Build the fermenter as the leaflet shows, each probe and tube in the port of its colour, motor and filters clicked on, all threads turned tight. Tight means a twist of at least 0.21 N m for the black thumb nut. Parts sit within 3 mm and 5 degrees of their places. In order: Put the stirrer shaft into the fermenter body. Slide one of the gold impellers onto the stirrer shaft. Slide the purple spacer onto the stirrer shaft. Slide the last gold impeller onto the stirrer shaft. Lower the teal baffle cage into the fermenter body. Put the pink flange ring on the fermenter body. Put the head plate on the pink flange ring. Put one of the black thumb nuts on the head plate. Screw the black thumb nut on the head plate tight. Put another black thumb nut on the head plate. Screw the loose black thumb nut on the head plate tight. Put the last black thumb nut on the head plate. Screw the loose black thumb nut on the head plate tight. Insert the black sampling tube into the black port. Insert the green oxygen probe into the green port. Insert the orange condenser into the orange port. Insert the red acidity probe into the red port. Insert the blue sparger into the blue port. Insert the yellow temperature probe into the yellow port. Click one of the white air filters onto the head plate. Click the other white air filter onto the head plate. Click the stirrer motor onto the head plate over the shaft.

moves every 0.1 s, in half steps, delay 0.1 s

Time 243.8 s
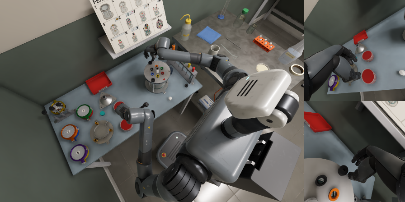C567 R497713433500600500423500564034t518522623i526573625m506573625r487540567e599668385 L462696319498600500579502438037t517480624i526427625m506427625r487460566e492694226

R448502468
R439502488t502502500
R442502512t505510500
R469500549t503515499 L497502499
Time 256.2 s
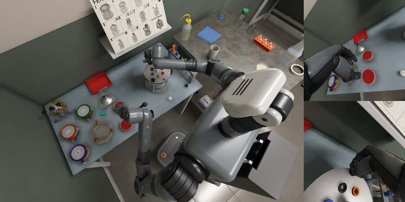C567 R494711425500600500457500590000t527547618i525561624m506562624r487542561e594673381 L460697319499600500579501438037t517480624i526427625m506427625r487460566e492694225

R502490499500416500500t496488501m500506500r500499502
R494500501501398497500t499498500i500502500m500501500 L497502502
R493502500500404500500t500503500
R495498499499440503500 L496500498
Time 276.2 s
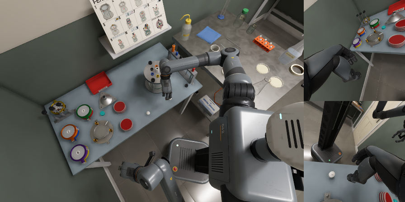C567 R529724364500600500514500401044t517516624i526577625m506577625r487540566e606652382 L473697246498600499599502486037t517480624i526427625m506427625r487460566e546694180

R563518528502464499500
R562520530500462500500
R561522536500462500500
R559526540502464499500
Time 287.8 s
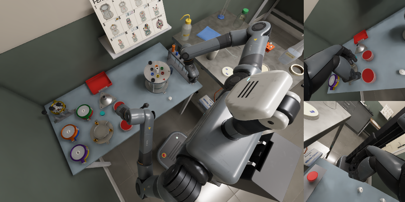C567 R571716390500600500551500414020t517526624i525563625m506561625r486543556e625620388 L462697318498600500579502439037t517480624i526427625m506427625r487460566e493694225

R460492526500490500500
R440484536500486500500
R426478540500482500500
R422470537502480499500
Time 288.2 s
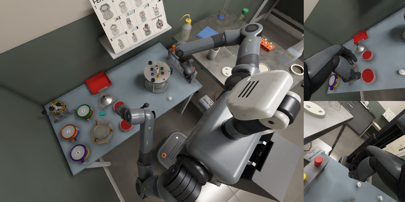C567 R564714395500600500557500418020t517526624i525563625m506561625r486543556e620624391 L462697318498600500579502439037t517480624i526427625m506427625r487460566e493694225

R422466533502482499500
R419466528500482500500
R417470524500480500500t501515496i499490496e421516512
R424484522503482501500t501517495i499489495m500494497
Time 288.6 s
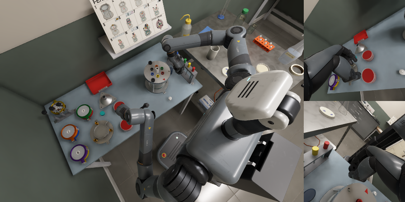C567 R544706403500600499570499428020t517526624i525563625m506561625r486543556e605631395 L462697318498600500579502439037t517480624i526427625m506427625r487460566e493694225

R437498519503484501500t501513497i499491497m500495498
R460512515500490500500t502514496i499491497
R482520509500496500500t502517496i499490497m500494498
R495514503501498502500t502515496i499490497m500495498
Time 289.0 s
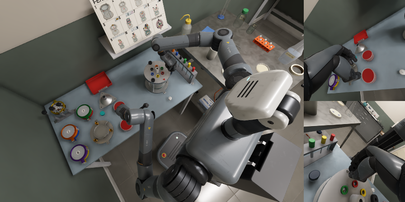C567 R532707407501600499576499435019t516526623i525563624m506561624r486543556e591634396 L461697318498600500579502439037t517480624i526427625m506427625r487460566e493694225

Rt502513497i499491497
hold
hold
R500500500
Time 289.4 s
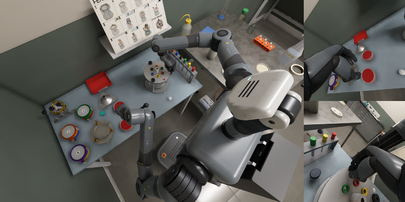C567 R532708407500600500577500436019t516526624i525563624m506561625r486543556e590635396 L462697318498600500579502439037t517480624i526427625m506427625r487460566e493694225

hold
hold
hold
R502510499
R502520499
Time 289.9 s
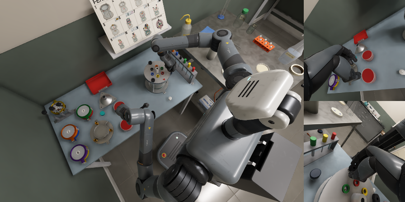C567 R532708407500600500577500436019t516526624i525563624m506561624r486543556e590635396 L462697318498600500579502439037t517480624i526427625m506427625r487460566e493694225

R502524499
R502520499500504500500
R500512500500522500500
R500506500498542501500t502515496
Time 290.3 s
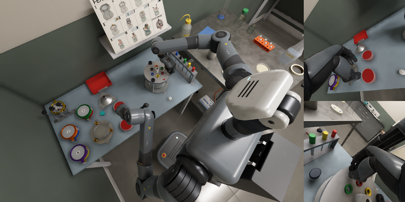C567 R532712407500600500575500433019t516526624i525563624m506561624r486543556e589637396 L462697318498600500579502439037t517480624i526427625m506427625r487460566e493694225

R501506502498552501500t502517496i499490497m500495498
R503506501500554500500t503519495i499489497m500494498e520496502
R503506498500556500500t503520495
R502506496498556501500m500493498
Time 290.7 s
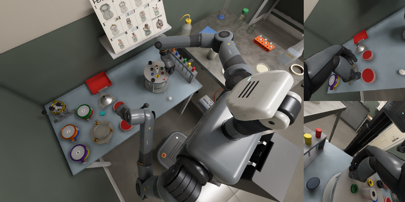C567 R532713407500600500549500413019t515526623i525562624m506561624r486543556e593637396 L462697318498600500579502439037t517480624i526427625m506427625r487460566e493694225

R501506497498554501500
R500506496498554501500
R498506497497554499500e530488499
R499506498497554499500
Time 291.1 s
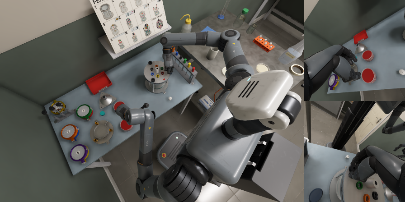C567 R531713406499600500505501400019t515525624i525561624m506560624r486543556e600636395 L462697318498600500579502439037t517480624i526427625m506427625r487460566e493694225

R499506498500554500500
R501504497500552500500
R502500499498532501500
R502496499
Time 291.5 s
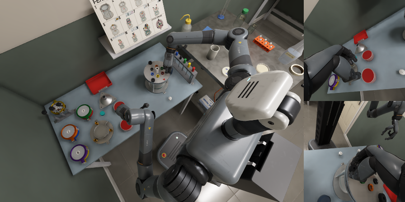C567 R531712406500600501468501405019t515525624i525561624m506560625r486543556e608632395 L462697318498600500579502439037t517480624i526427625m506427625r487460566e493694225

R501492497t505521494
R501488497
R501488497
hold
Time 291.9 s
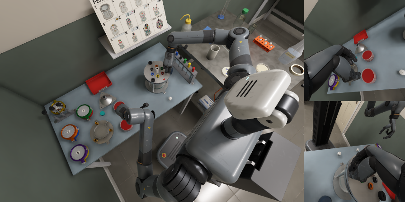C567 R531712407500600500466500406019t516526624i525562625m506561625r486543556e609632394 L461697318498600500579501439037t517480624i526427625m506427625r487460566e493694225

hold
R501494497t502510498i500494498m500496498
R501500497t499500500i500499500m500499500
R501500497t500499500i500501500m500501500
R501500497500494500500t500499500i500502500m500502500
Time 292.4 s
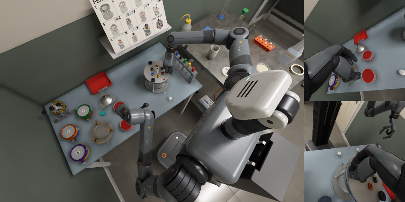C567 R531712407499600500466500406020t516525624i525562625m506561625r486543556e609632394 L462697318498600500579502439037t517480624i526427625m506427625r487460566e493694225

R501502502502456499500t501499500i500503500m500503500
R500502504502414499500t501498500i500503500m500503500e433522509
R499500503501396497500t501493499i501509500m500512499r500498504
R498500501501392497500t501495500m500512499r500497506
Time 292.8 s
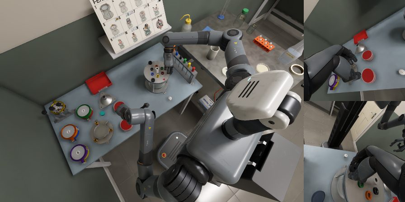C567 R532712407499600500508500400027t516522624i525566625m506565625r486543556e602635395 L462697318498600500579502439037t517480624i526427625m506427625r487460566e493694225

R500500500502392499500t501499500m500508500r500498507e440512501
R501498497502400499500m500501500r500499506
R501498483502438499500r500500505
R505500474502478499500
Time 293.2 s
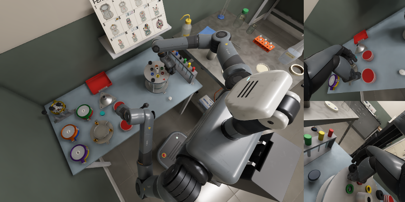C567 R531712406500600500574500433038t517519624i526573625m506574625r487540564e590637396 L462697318498600500579502439037t517480624i526427625m506427625r487460566e493694225

R525502495t500501500
R544502516
R556502508t501505499
R556504485t504511499
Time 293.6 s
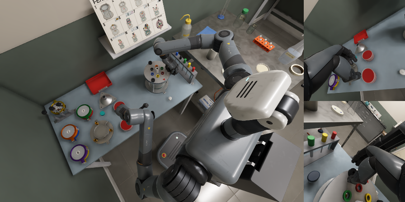C567 R536712406499600501577501436047t514510624i526573625m506573625r487540566e594636396 L461697318498600500579501439037t517480624i526427625m506427625r487460566e493694225

R536504451t502517499
R505502427t499517498e512490500
R490498448e498492501
R490498483t499500500e496502500
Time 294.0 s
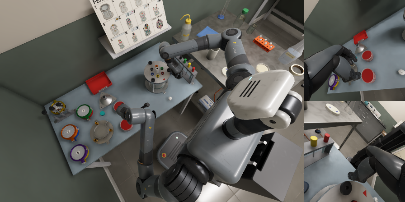C567 R542713396499600501577501436032t518525623i526573625m506573625r487540567e601634396 L462697318498600500579502439037t517480624i526427625m506427625r487460566e493694225

Rt499495501 L497502502
hold
hold
hold
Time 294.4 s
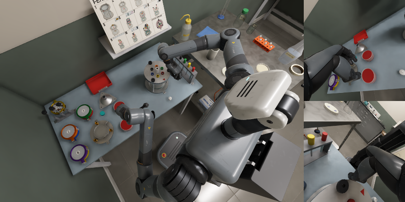C567 R541713396500600500577500436035t517522623i526573625m506573625r487540567e600634396 L462697318498600500579502439037t517480624i526427625m506427625r487460566e493694225

hold
hold
hold
R498500501
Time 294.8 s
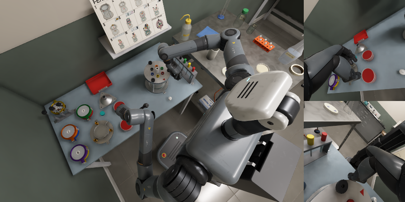C567 R541713395500600500577500436036t517521623i526573625m506573625r487540567e600634396 L461697318498600500579502439037t517480624i526427625m506427625r487460566e493694225

hold
hold
hold
R462500506
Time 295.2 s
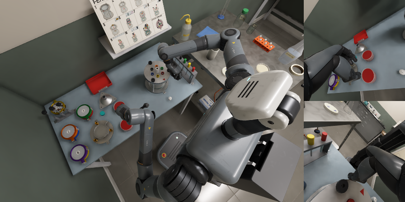C567 R541713395500600500577500436036t517521623i526573625m506573625r487540567e600634396 L462697318498600500579502439037t517480624i526427625m506427625r487460566e493694225

R430500516
R448500533
R485500546
R524500544
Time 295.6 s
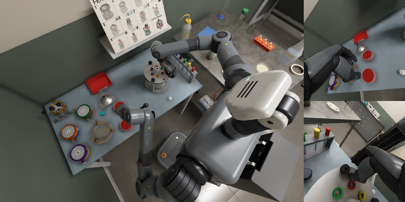C567 R531713401500600500577500436036t517521623i526573625m506573625r487540567e591638396 L461697318498600500579502439037t517480624i526427625m506427625r487460566e493694225

R548498530
R560500511
R556502485t505509500
R533500450t504516499e532484499 L504498500
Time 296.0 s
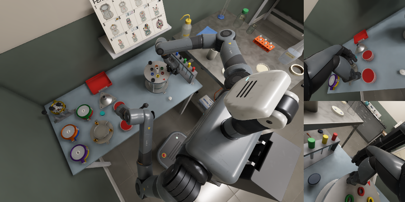C567 R539713406500600501577501436048t516508624i526573625m506573625r487540567e596636396 L461697318498600500579501439037t517480624i526427625m506427625r487460566e493694225

R498500427t500516499e507490500
R450498451t498510499
R424500494t498501500
R444500531t499497500 L494502501
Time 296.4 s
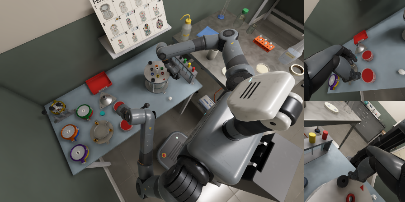C567 R536713396500600501577501436031t518525623i526573625m506573625r487540567e597635396 L462696318498600500579502439037t517480624i526427625m506427625r487460566e493694225

R485502549t499495500
R528500546
R552498529
R560498506t502502500
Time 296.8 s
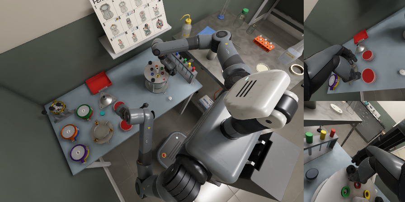C567 R534713405500600500577500436041t514515623i526573625m506573625r487540567e591637396 L461697318498600500579501439037t517480624i526427625m506427625r487460566e493694225

R555500483t504509500
R530502449t502515500
R496500428t499515499
R452498452t497509499
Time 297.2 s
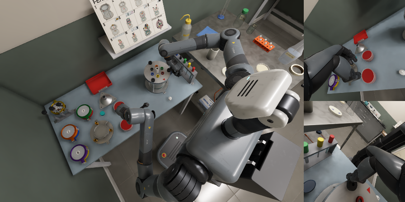C567 R542713400500600500576500436036t520520624i526573625m506573625r487540567e600635396 L462697318498600500579502439037t517480624i526427625m506427625r487460566e493694225

R427498495t498501500e436516501
R444502531t499496500
R485502549
R529500545
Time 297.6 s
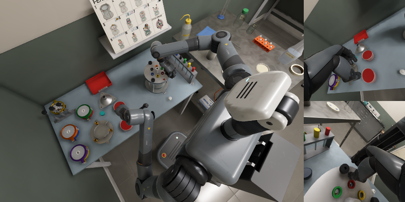C567 R530713401501600500577500436034t517523623i526573625m506573625r487540567e590637396 L461697318498600500579501439037t517480624i526427625m506427625r487460566e493694225

R551498530
R558498507t502502500
R555500483t504509500
R533502450t502515500 L503500501
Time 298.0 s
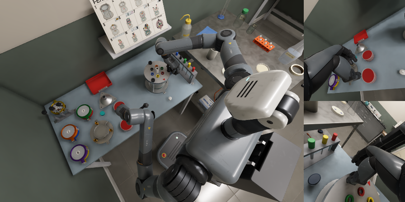C567 R538713406499600501577501436048t516509624i526573625m506573625r487540567e596636396 L461697318498600500579502439037t517480624i526427625m506427625r487460566e493694225

R496500428t499515499 L503498498
R450498451
R427498495t499501500e436516501
R446502530t499497500e444506501 L493504500
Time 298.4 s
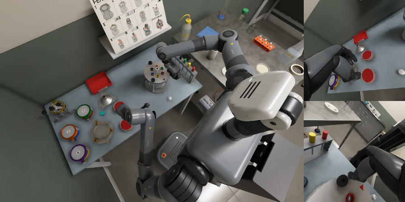C567 R536712396500600501577501436032t518525623i526573625m506573625r487540567e597636396 L462696318498600500579502439037t517480624i526427625m506427625r487460566e493694225

R485502549t499496500e477500500 L497502502
R528500546 L504498502
R552498532
R561498508
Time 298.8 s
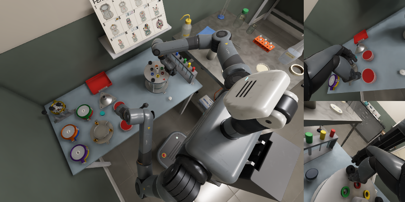C567 R534713405500600500577500436041t513516624i526573625m506573625r487540567e591637396 L461697318498600500579501439037t517480624i526427625m506427625r487460566e493694225

R555500483t505509500
R532502448t503515500
R503500426t500514499 L503498498
R491498445t497509499 L500500496
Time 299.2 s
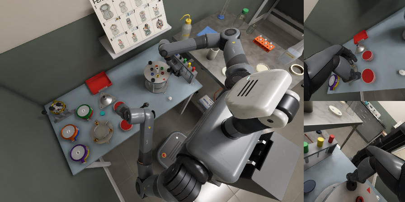C567 R542713400500600500577500436036t519520624i526573625m506573625r487540567e600634396 L462697319498600500579502439037t517480624i526427625m506427625r487460566e493694225

R493498481t498500500
Rt499497500
R499502503t499495500
R503500501
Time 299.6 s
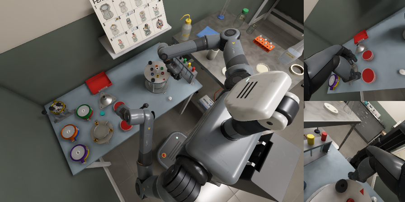C567 R541713395500600500577500436034t517523623i526573625m506573625r487540567e600634396 L461697318498600500579502439037t517480624i526427625m506427625r487460566e493694225

hold
R495500499
R461502505
R435502516
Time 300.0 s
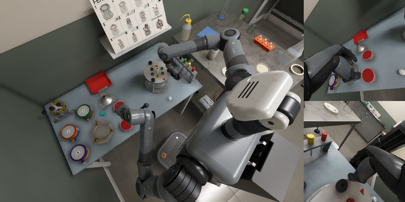C567 R540713395500600500577500436036t517520623i526573625m506573625r487540567e600635396 L462697318498600500579502439037t517480624i526427625m506427625r487460566e493694225

R449502532
R487502545
R526500543
R549498531e532484502
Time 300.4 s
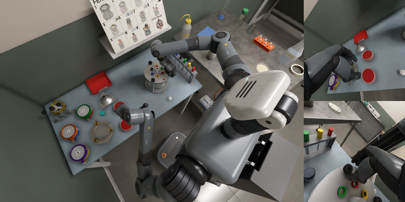C567 R531713402500600500577500436036t517520623i526573625m506573625r487540567e590638396 L461697318498600500579501439037t517480624i526427625m506427625r487460566e493694225

R560500511t503503500e543476502
R556502485t506511500e548484499
R533500450t503516500e534492498 L504498500
R497500429t500516499e509498499
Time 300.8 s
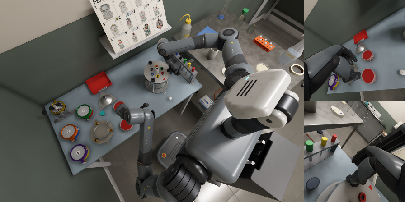C567 R542713404500600500577500436042t519515624i526573625m506573625r487540567e598635396 L461697319498600500579501439037t517480624i526427625m506427625r487460566e493694225

R452498452t499509499
R425500496t499500500
R444502531t498496500 L494502501
R485502549
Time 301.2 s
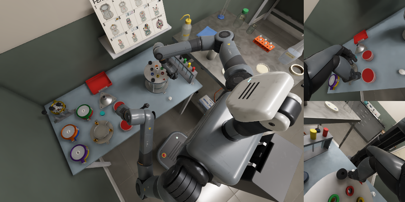C567 R532713397500600500577500436031t518525623i526573625m506573625r487540567e593637396 L462697318498600500579502439037t517480624i526427625m506427625r487460566e493694225

R529500545t499496500
R552498529t500498500
R561498508
R556500485t505510500
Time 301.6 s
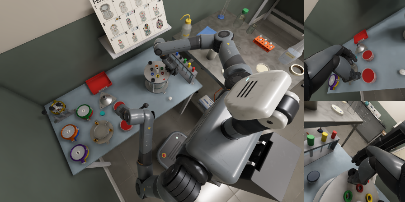C567 R535713405499600500577501436045t513511624i526573625m506573625r487540567e593637396 L461697318498600500579502439037t517480624i526427625m506427625r487460566e493694225

R531502451t503517500 L503498501
R497500429t500516499e503492501
R451498453t498510499e466508502 L500500496
R424498494t498498500i500503500m500503500e437522500
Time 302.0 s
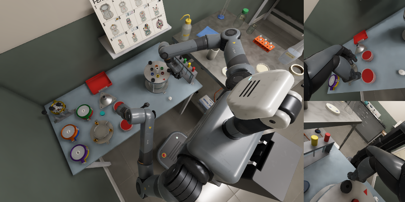C567 R541713397500600501577501436033t519524623i526573625m506573625r487540567e600634396 L462696318498600500579502439037t517480624i526427625m506427625r487460566e493694225

R441502521t498492500i500504500m500504500e448518499
R478502529e474506499
R513500513
R526498496t500497500
